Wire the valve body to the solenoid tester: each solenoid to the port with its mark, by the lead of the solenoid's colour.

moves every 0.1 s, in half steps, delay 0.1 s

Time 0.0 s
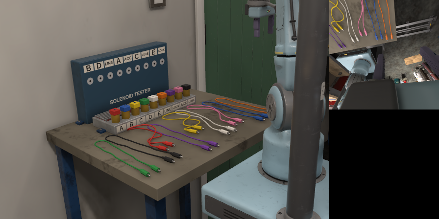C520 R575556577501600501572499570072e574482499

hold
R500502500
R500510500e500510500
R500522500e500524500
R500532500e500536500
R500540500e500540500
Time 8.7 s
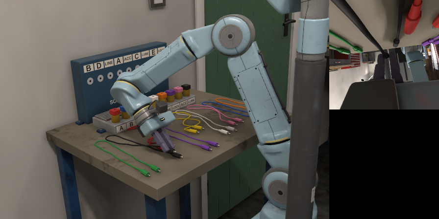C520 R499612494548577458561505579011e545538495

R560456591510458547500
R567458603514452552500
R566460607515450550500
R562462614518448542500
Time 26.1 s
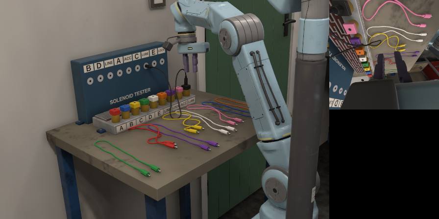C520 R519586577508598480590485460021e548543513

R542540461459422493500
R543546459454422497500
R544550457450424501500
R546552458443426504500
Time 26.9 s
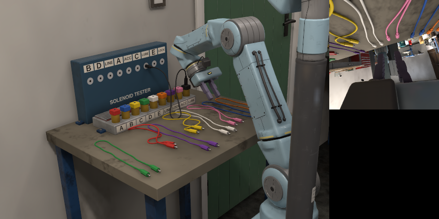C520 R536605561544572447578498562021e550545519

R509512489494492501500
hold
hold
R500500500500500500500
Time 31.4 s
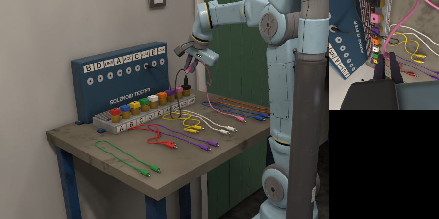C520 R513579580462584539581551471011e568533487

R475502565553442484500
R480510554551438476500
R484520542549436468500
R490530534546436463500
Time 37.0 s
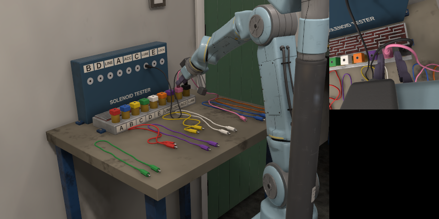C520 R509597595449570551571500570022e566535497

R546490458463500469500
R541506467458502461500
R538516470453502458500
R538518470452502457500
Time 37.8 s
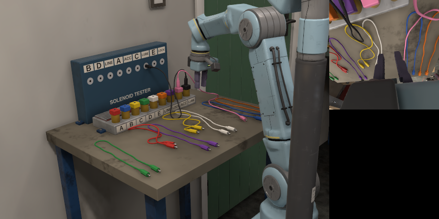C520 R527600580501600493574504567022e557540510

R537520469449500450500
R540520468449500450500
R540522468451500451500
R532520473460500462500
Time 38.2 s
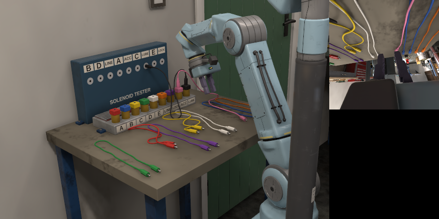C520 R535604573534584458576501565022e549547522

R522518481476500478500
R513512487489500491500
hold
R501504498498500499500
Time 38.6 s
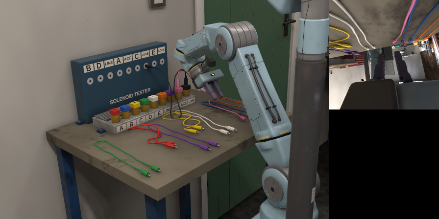C520 R539607569545571446577500564022e547549524

hold
hold
R500500500500500500497
R504502498500502500500
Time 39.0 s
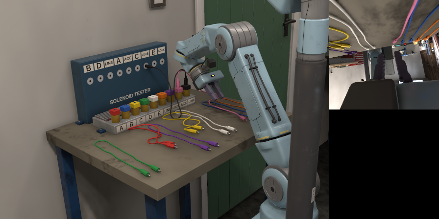C520 R540607569545571446577500564021e547549524

R510506495500506500500
R529514485500516500500
R548524474500526500500
R561530468500534500500
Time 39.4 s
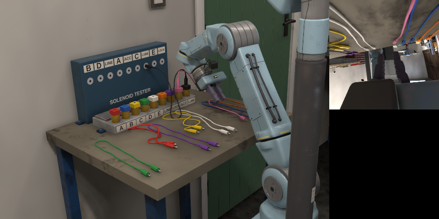C520 R544609567541571442582500558019e550548523

R562534466500534500500
R554536468500530500500
R541534474500522500500
R525530483
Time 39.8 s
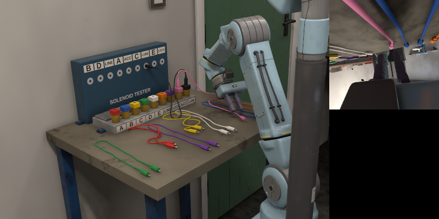C520 R556617559526571434593500537019e556545521

R512526489500504500500
R503516495
R503506499
hold
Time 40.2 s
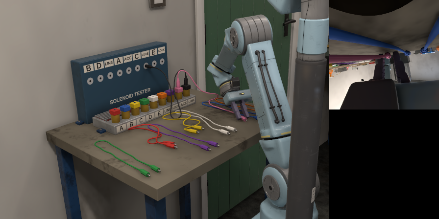C520 R558621557524571433594500534018e557545521

hold
R500504500500498500482
hold
hold
hold
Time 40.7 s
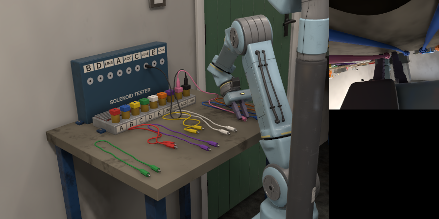C520 R559621557525571434594500534012e557545521

hold
hold
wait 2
R497502498
R497498498
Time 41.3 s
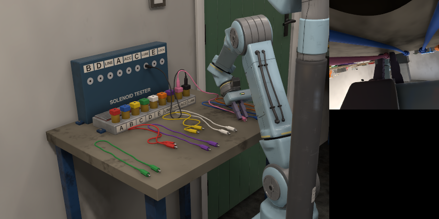C520 R559621557525571434594500534011e557545521

R496484500502502501500
R494464498503506499500
R482444498512520496500
R467430500523536491500
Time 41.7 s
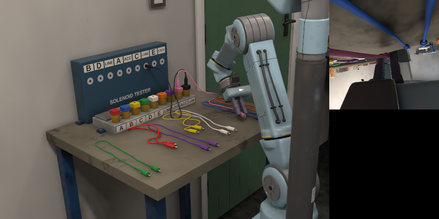C520 R557614557521573435596497528011e558543517

R453428498532552487500
R443430499538564486500
R440432501538568486500
R436436504535568490500
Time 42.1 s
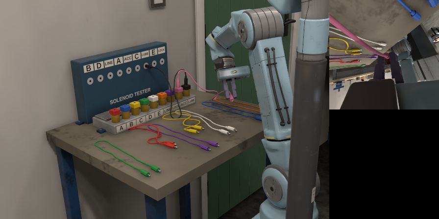C520 R545599557504587451597486482011e560537504

R434440507532568492500
R431444510528570497500
R425448516525570502500
R427452517520566506500
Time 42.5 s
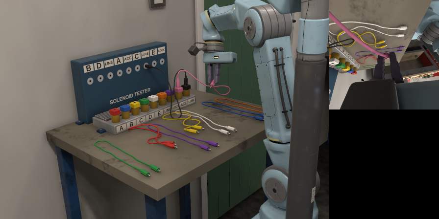C520 R528585560485596477570494429011e562535496

R425454520519566508500
R425454523518568509500
R423460527516568513500
R420466532514568519500
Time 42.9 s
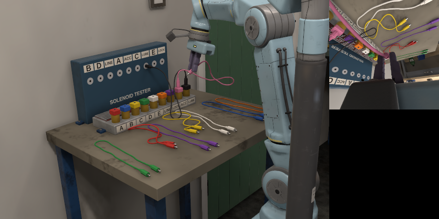C520 R514576565473596498533507406011e561534492

R419472533512568522500
R418478538509568527500
R418488542508568532500
R419494548507568533500
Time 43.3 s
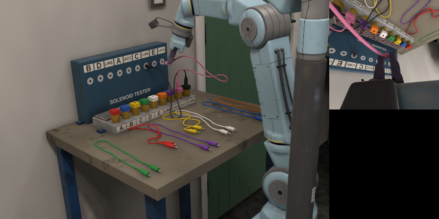C520 R494571574458587525474515405011e558535492

R419508552506568539500
R421524556503566543500
R430542557503556540500
R438554555502540530500
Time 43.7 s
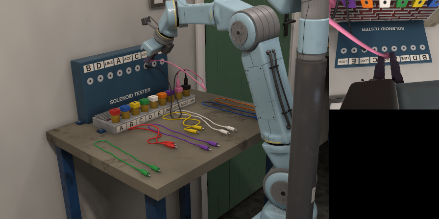C520 R480575585451574545436505423011e550537494

R455554547501522517500
R465548539
R477532528502502501500
R484520518
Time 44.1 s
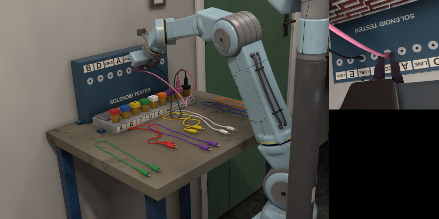C520 R472584593450570551428500430011e541541499

R493508507
hold
R500500500
hold
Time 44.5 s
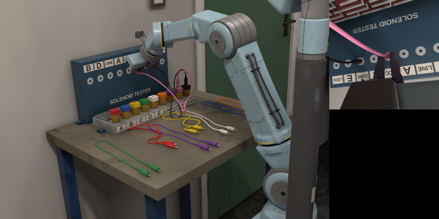C520 R470585594450570551428500430011e540541500

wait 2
R493500507
R487500513
R486502515
R491500511
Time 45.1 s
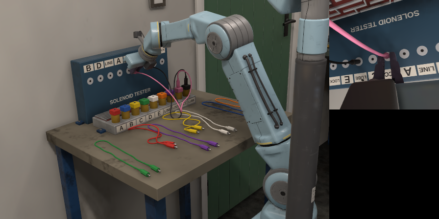C520 R468585597450570551429500430012e538543502

R492498509
R488498511
R486498515
R485500516
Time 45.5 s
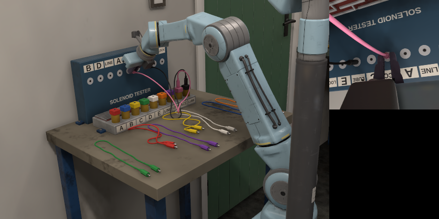C520 R467585598450571550429500430012e536544504

R487500513
R486500515
R488500511
R493500507
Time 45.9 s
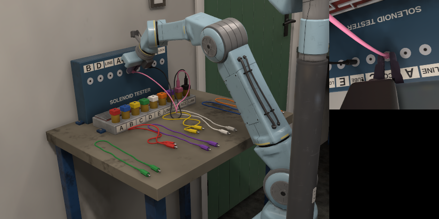C520 R467585598451571550429500430011e535545505

R495500504
R499500502
hold
hold
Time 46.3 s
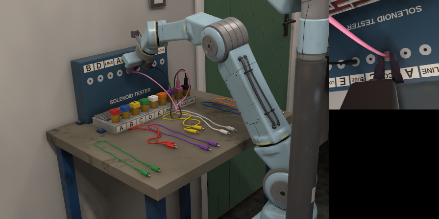C520 R467585598450570551429500430011e536544504

R499500502502500501510
hold
hold
hold
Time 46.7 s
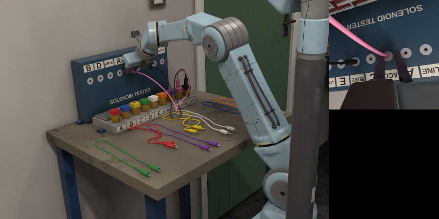C520 R467585599450570551429500430022e536544504

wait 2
R501500498
R505496496
R512484489
R523472479499496497500
R537464462500486488500
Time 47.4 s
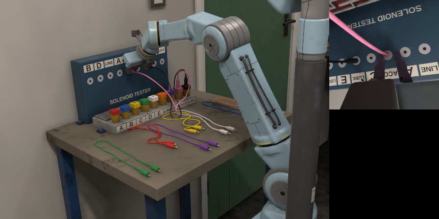C520 R468583597450570551429500430022e539542502

R544462447501472477500
R545472434503454459500
R541488429504438446500
R540498423502426442500
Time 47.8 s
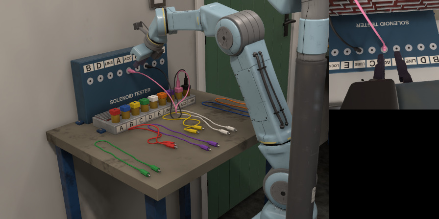C520 R478576582457582537458518411022e547538497

R539504425499422442500
R538512427496418447500
R537516424490414453500
R539518425484414459500
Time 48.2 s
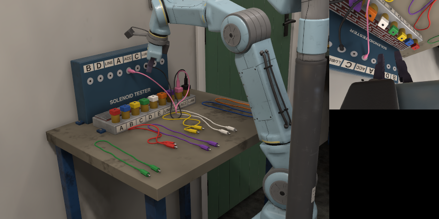C520 R485578568474595517515522404022e549537496

R538522427482414462500
R538526427477414469500
R538530427471412474500
R538534427465412480500
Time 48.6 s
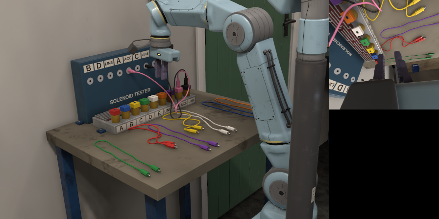C520 R493582552496600494573498432022e550537495

R539538425461412482500
R539542425455412488500
R539546425449414493500
R540550423443418499500
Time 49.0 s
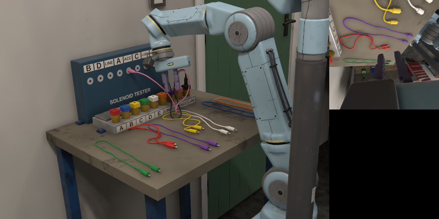C520 R501591536519593469597478493022e550537495

R540554423440420504500
R536552433445430505500
R532546442452444505500
R527536455465460503500
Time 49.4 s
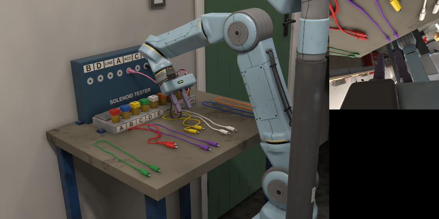C520 R510602521540577450584491553022e549538497

R517524473482478502500
R509514487493492500500
R503506495
R501502498500500500500
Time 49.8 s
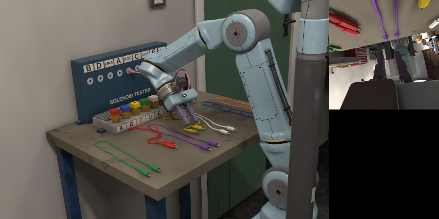C520 R513607515546571446575500566022e548538497

hold
hold
R500500500500500500497
R502504497
R507510493
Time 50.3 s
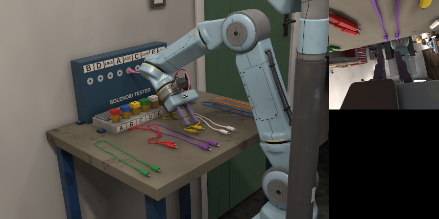C520 R513607515546571447575500566022e548538497

R517524478
R528540464
R531546460
R528546468500502500500
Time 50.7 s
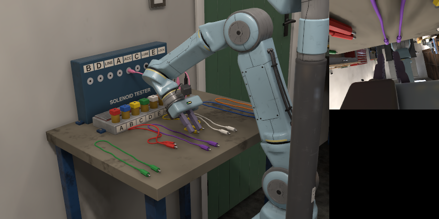C520 R517613509546571446575500566019e550537494

R520540477
R512528489
R505516496
R503508499
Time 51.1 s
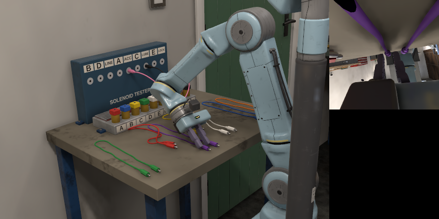C520 R521621505546571446576500565019e550537494

hold
hold
R500502500500500500482
hold
hold
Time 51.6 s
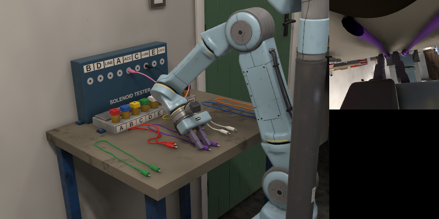C520 R521621505546571446576500565014e550537494

hold
hold
hold
hold
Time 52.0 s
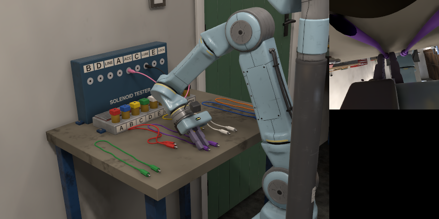C520 R521621505546571446576500565011e550537494

hold
R499500497
R498496499
R500482500501498503500
R503466507501494506500
R507452519505484518500
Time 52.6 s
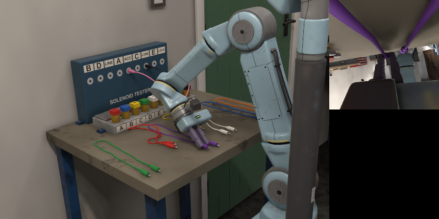C520 R521618505546572448575501567011e553536492

R512442534509472534500
R520440551512456551500
R522442569518442564500
R519446584524432566500
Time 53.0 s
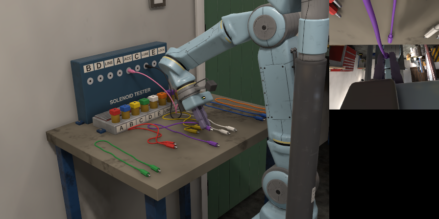C520 R525605516530590467547516587011e567532481

R516444594529428562500
R508446603533424552500
R500446610538424548500
R489448617544430543500
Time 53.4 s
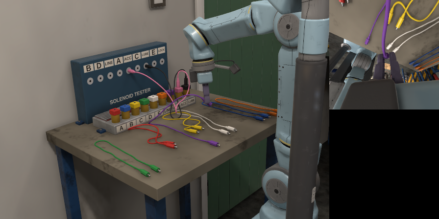C520 R527593537500600500489500599011e576532473

R475450620546440539500
R457454622547456535500
R444458623544474535500
R434468612533502541500
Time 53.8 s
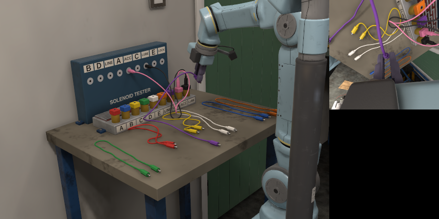C520 R520582563471591528461462584011e574532478

R430480600517530547500
R429492588500554552500
R434502572483570556500
R444510557471578555500
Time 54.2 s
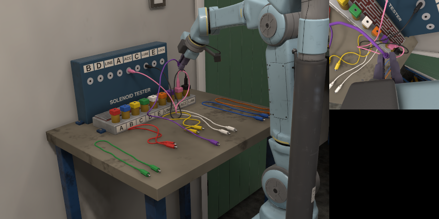C520 R506579582453576545508453588011e567533487

R457520544464576553500
R472530532460570548500
R482534524462560540500
R487532516473540528500
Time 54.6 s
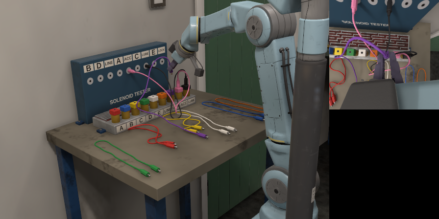C520 R500585590452572550563489577011e561534493

R493526507483522515500
R498516503491510506500
R499508502
hold
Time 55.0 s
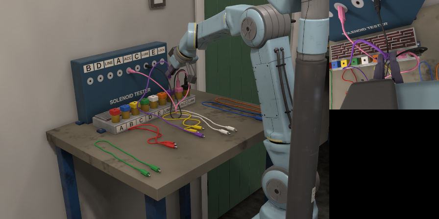C520 R499589591451572549572500570011e559535495

hold
hold
R499500490
R500500478
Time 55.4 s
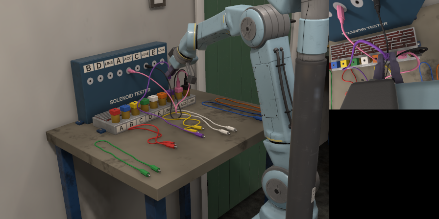C520 R499589591451572549571500570011e560535494

R500504460
R500512448
R501528458
R500542481
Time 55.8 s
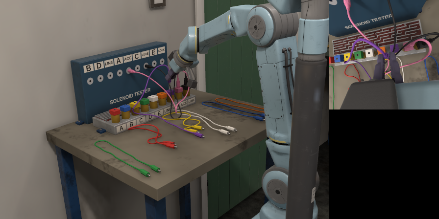C520 R499592582451572550571500570011e563533489

R499538509
R499520528
R497510541
R492504545
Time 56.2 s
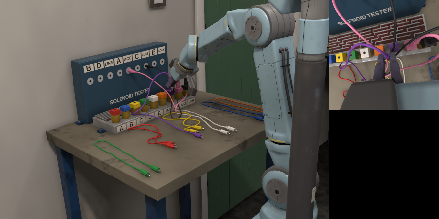C520 R498597586451572549571500570011e560535493

R493500548
R493500548
R494500542
R494500534502500501500
